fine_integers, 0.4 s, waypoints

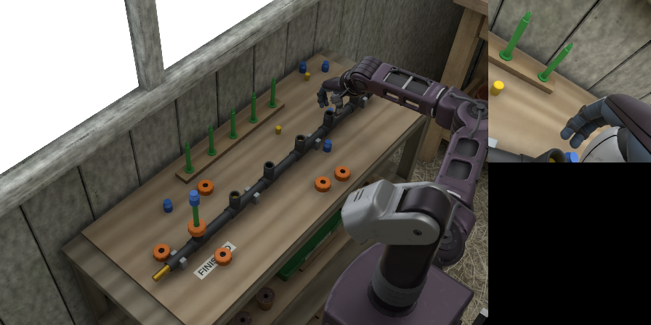R 495 -507 982, 0 0 -100, 95 -32 0, 37, tips 12 15 104, 20 64 105, 5 64 105, -8 34 54, -18 33 50. Base. Camera -64 437 1960, 45 -50 -74, -74 -67 1
49547,-50726,98170,25566,18256,-71,3695,1234,1463,10432,1978,6425,10515,518,6411,10526,-801,3387,5433,-1806,3289,4981,0,0,0

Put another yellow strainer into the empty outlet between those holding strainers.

53798,-46985,99240,25561,18254,-55,3727,1247,1408,10466,2020,6473,10535,515,6430,10530,-803,3393,5483,-1793,3289,4998,0,5,0
